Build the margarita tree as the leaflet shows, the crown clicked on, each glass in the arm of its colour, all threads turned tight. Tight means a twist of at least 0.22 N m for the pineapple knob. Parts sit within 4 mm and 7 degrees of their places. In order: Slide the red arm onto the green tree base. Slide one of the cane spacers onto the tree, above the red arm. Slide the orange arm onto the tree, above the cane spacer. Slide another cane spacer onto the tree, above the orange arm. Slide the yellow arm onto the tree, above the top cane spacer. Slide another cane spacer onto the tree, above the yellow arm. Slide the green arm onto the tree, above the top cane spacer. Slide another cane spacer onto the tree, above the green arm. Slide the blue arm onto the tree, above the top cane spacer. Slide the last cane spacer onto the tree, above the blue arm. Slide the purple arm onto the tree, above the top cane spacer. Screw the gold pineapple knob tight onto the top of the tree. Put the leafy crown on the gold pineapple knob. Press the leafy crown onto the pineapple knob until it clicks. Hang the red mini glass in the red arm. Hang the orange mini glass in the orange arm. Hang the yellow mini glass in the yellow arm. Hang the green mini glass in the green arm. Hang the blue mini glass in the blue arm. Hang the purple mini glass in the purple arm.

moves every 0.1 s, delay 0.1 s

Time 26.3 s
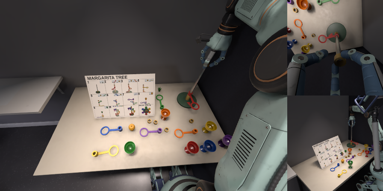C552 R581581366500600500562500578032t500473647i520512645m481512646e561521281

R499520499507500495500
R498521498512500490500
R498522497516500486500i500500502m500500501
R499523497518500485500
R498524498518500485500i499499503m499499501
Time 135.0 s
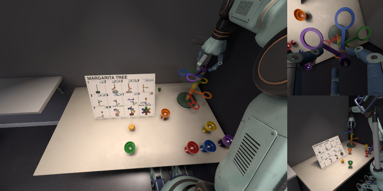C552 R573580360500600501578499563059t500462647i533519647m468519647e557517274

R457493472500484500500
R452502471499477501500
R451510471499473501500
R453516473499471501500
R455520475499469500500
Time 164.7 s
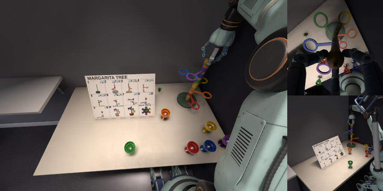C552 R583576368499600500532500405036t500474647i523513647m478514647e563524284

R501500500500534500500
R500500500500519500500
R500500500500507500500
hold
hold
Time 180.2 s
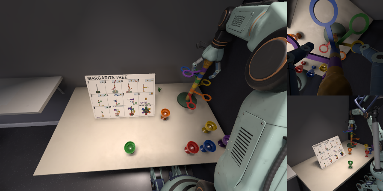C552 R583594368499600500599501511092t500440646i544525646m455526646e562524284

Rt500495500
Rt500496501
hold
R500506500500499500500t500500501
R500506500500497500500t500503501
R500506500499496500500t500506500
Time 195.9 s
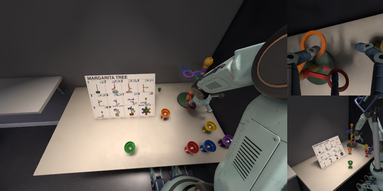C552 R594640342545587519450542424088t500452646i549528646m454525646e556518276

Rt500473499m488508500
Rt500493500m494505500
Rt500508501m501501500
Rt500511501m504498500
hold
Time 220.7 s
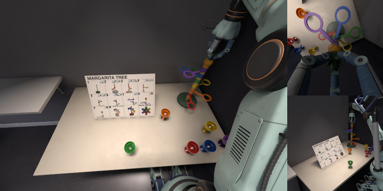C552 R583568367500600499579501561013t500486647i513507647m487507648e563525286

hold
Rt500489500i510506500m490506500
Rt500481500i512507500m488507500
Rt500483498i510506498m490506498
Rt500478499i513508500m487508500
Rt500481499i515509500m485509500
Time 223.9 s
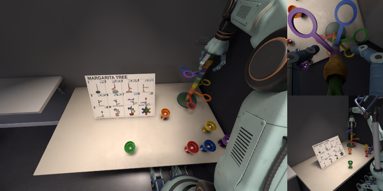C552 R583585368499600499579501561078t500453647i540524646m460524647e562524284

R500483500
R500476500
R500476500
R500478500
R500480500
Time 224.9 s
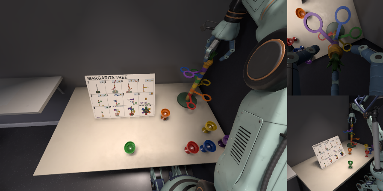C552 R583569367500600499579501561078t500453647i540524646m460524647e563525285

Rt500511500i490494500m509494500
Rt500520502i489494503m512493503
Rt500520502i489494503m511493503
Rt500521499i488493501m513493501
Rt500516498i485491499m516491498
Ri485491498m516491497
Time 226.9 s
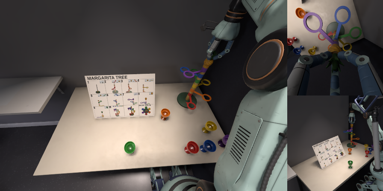C552 R583569368500600499579501561034t500472646i520511646m480511646e563525286

Rt500477499i514508500m487508500
Rt500481501i516510501m484510501
Rt500488502i516510502m483510501
Ri510506501m489506500
hold
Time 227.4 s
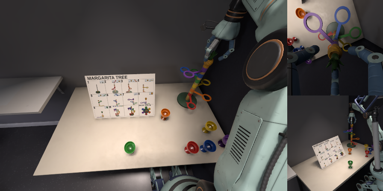C552 R583569368500600499579501561075t500453647i538522647m461522647e563525286

hold
hold
R500491500
R500481500
R499474499500499500500
R497472496500497500500
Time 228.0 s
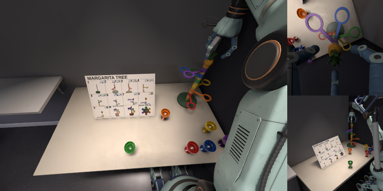C552 R583563368500600500579501561077t500453647i540523647m459523647e564527288

R492479490500491500500
R487488483500486500500
R482503473500481500500
R479517466500477500500
R480530463500478500500
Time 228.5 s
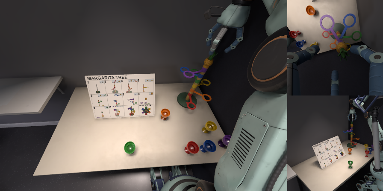C552 R577558358500600500562500578077t500453647i540523647m459523647e559517274

R483539463500481500500
R486544464499483500500
R488545465499484500500
R490547466500485500500
R491548467500485500500
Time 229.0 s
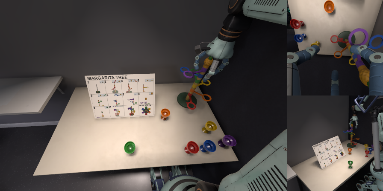C552 R569583337500600500529500596077t500453647i540523647m459523647e553508252

R492549468499485500500
R492549468499485500500
R493548468500485501500
R493548468500485501500
R494549469500486500500
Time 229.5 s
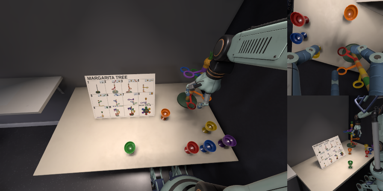C552 R565606322500600500504500600077t500453647i540523647m459523647e551506244

R493549470500487500500
R494544471500488500500
R495540473499490500500
R496531480499494500500
R497521487500497500500
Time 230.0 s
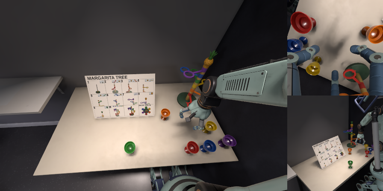C552 R562631306500600500482500598077t500453647i540523647m459523647e552507246

R499510494
hold
R500500500
hold
B498500500
B490500500
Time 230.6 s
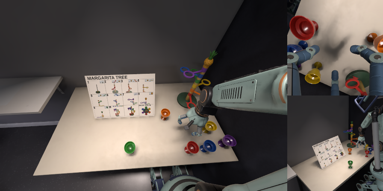C552 R562635304500600500481500598077t500453647i540523647m459523647e552507247

B475500499
B461500499
B452500499
B452500499
B462500499
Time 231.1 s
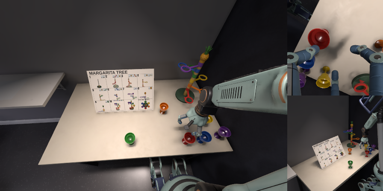C552 R562635304500600500481500598077t500453647i540523647m459523647e552507245

B479500500
hold
hold
hold
hold
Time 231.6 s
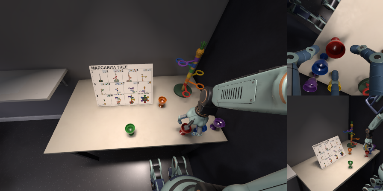C552 R562635304500600500481500598077t500453647i540523647m459523647e552507246

hold
hold
hold
R500500499
R499500498
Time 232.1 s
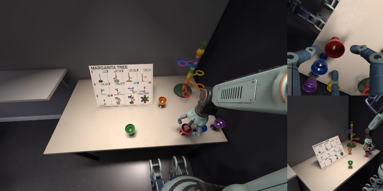C552 R562635304500600500481500598077t500453647i540523647m459523647e552507247

hold
hold
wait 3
R500500501
hold
hold
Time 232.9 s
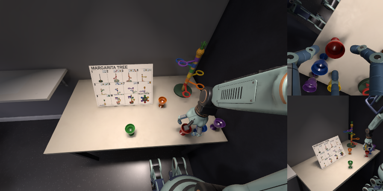C552 R562635304500600500481500598077t500453647i540523647m459523647e552507247

hold
R500507500
R501514500
R501519501
R500521500
R500520500
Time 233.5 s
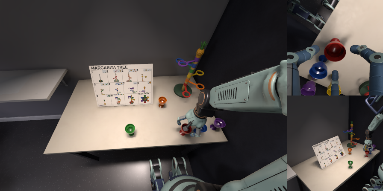C552 R562641304500600500481500598077t500453647i540523647m459523647e553509254

R500517500
R500510500
hold
hold
Rt500511500i491495500m510495500
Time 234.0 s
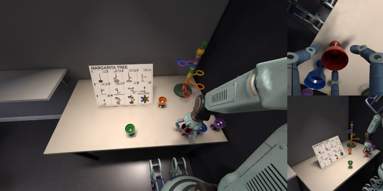C552 R562647304500600500481500598077t500453647i540523647m459523647e553510259

Rt500513500i489494500m511494500
hold
hold
Rm502499500
Rt500503500i497498499m504498500
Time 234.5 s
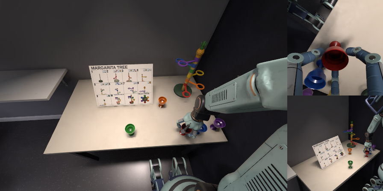C552 R562647304500600500481500598055t500465647i531518647m469518647e553510259

Rt500504499i496498498m505497499
Rt500505499i496497498m506497499
Rt500505498i495497497m507496498
Rt500505498i494497498m508496498
Rt500505498i494496499
hold
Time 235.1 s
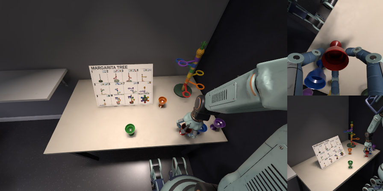C552 R562647304500600500481500598053t500466646i530517646m470518647e553510259

R500499500
R500492500
R500484501
R502479506500499501500
R504478514500498501500
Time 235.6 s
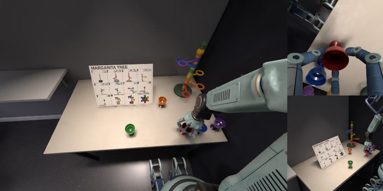C552 R562641305500600500480500598053t500466646i531517646m471518647e553509254

R507478529499497500500
R510477542499496499500
R513477550500496500500
R515477553501496500500
R515479554501495500500
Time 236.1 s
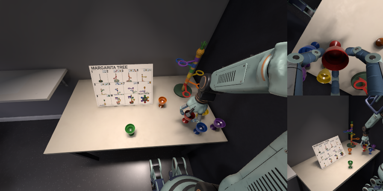C552 R567629324499600500474500597053t500466646i531517646m471518647e554511261

R514481554500495500500
R514484556500496500500
R515488556501496499500
R514495554501496499500
R513502548501497500500
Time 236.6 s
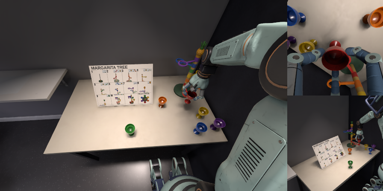C552 R575621357500600499466501594053t500466646i531517646m471518647e559521281

R510506536501498500500
R506507524
R503505512501499500500
hold
hold
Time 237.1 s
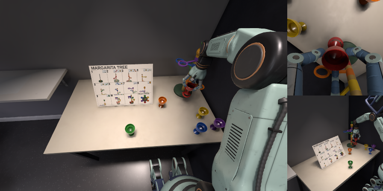C552 R578623368500600499463500593053t500466646i531517646m471518647e561528290

hold
R499503501
R499506501501501499500
R499509501
R500512500500500500500
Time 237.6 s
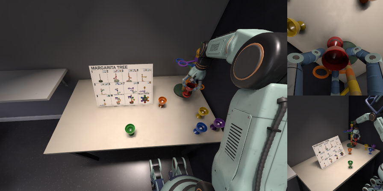C552 R577626369500600501464500593053t500466646i531517646m471518647e561528290

R500517500
R500522499
R500523499
R501523500
R501520500
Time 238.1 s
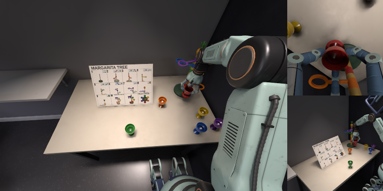C552 R577636368500600500464500593053t500466646i531517646m471518647e562532294

R500516500
R500508500
R500503500
hold
hold
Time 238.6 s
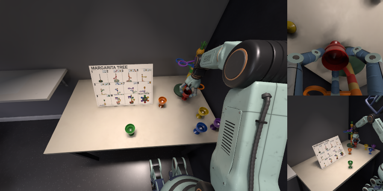C552 R578641368500600500464500593053t500466646i531517647m471518647e562534296

Rt500488500i510506500m490506500
Rt500478499i517510499m483510499
Rt500474498i518510499m482510499
Rt500493500i508505500m492504500
Rt500505501i498500500m501499500
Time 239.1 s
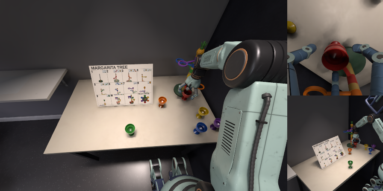C552 R578641368500600500464500593093t500443645i547526646m455527646e562534296

Rt500510501i494498500m504497500
Rt500506501i495498500m504497500
hold
hold
hold
R500492500
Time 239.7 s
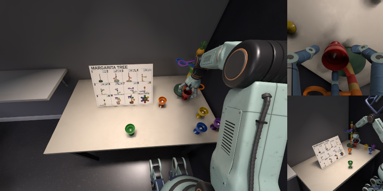C552 R578641368500600500464500593079t500453647i541524646m459523646e562534296

R500484499
R497480497
R491481494500499500500
R479484488500498500500
R467488481500498500500
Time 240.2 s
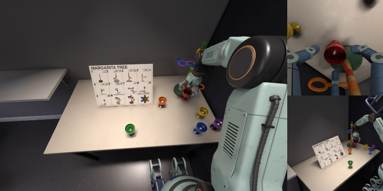C552 R575633366500600501463499593079t500453647i541524646m459523646e560528290

R457493480500498500500
R451499482499497500500
R447504487499497500500
R447506491500497501500
R450507493500498501500
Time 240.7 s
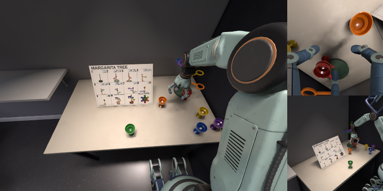C552 R550631357501600500458500591079t500453647i541524646m459523646e550522283

R456507494500498501500
R467505496
R478503498
R489502499
hold
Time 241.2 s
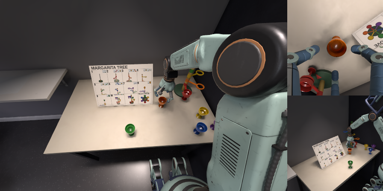C552 R532634354500600501456500590079t500453647i541524646m459523646e545523283

hold
hold
R500507500499500500500
R500515500
R501520501
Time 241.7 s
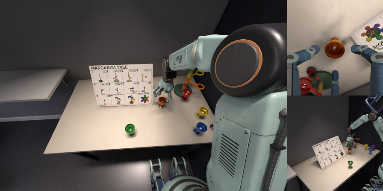C552 R531636354500600500456500590079t500453647i541524646m459523646e545524285

R501521500500499500500
R500521500
R500518500
R500511500
hold
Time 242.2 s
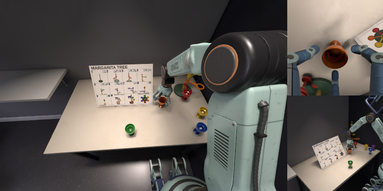C552 R532647354500600499456500590078t500453647i541524646m459523646e544528290

hold
Rt500511500i491495500m508495500
Rt500513500i488493500m511494500
hold
hold
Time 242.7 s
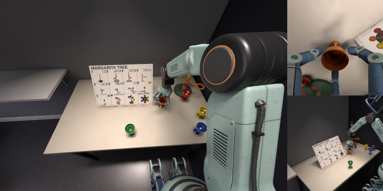C552 R532647354500600500456500590057t500465647i532518646m468518647e544528290

hold
Rt500502499i497498500m503498500
Rt500503499i496497500m504498500
Rt500504499i495496500m506497500
Rt500504499i494496500m506496499
Rt500505499i493496499m507496498
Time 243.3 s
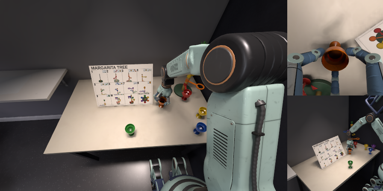C552 R532647354500600500456500590053t500465647i530517647m470517647e544528290

Rt500506499i492496498
hold
R500499500
R500492500
R501483500
R507473501
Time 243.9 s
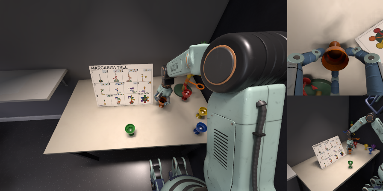C552 R532643354500600500456500590053t500466647i530517648m470517647e545526288

R515468502500501500500
R527465505
R538465507500501500500
R545467509499502500500
R548469510
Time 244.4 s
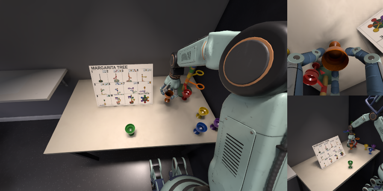C552 R545627357499600500457500590053t500466647i530517648m470517647e551521281

R549472511500501499500
R550474513
R551478515500502499500
R552482517
R552487519
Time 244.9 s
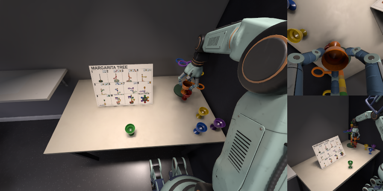C552 R575612366500600500460500591053t500466647i530517648m470517647e559523284

R552492521501501500500
R548498521501502500500
R543503520
R531507516
R519507511
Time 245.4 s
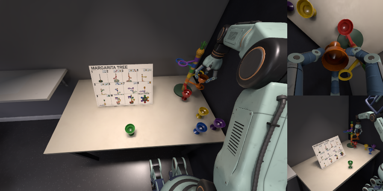C552 R597611376499600500461500592053t500466647i530517648m470517647e571535295

R509504506
hold
hold
hold
R499502500
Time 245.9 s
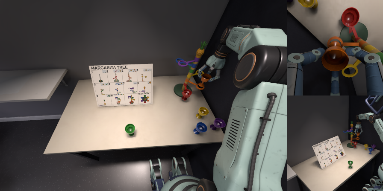C552 R601612378500600500461500592053t500466647i530517648m470517647e572537297

R498505500
R498507500
R499508500
R500511499
R500514499
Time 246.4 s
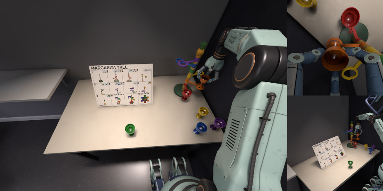C552 R600615378500600500461499592053t500466647i530517648m470517647e572537297

R500518500
R500521500
R501521501
R501519500
R500516500
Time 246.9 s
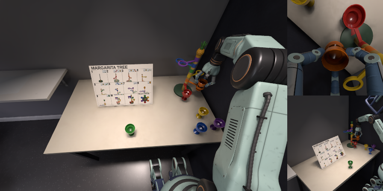C552 R601626378500600500461500592053t500466647i530517648m470517647e572540299

R500513500
R500508500
hold
hold
Rt500489500i510506500m490506500
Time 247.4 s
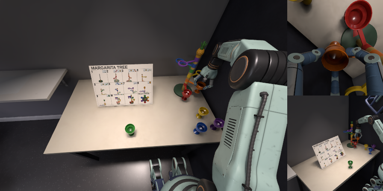C552 R601630378500600500461499592053t500466647i530517648m470517647e573541300

Rt500475498i517510499m483510499
Rt500473497i518510499m482511499
Rt500491499i509505499m491505499
Rt500506501i499499500m501499500
Rt500511502i495497500m505497500
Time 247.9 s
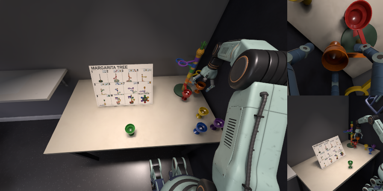C552 R601630378500600500461499592091t500445646i545526647m454526646e573541300

Rm505497500
Rt500504500
hold
Rt500501500
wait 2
R500492500
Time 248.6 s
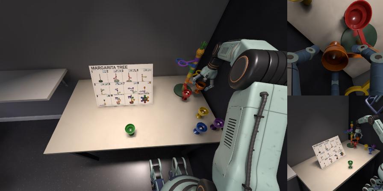C552 R601630378500600500461499592078t500453647i541524647m459523646e573541300

R500484499500501500500
R500480495500506500500
R499482488500513500500
R498486475499525500500
R496492462499536500500
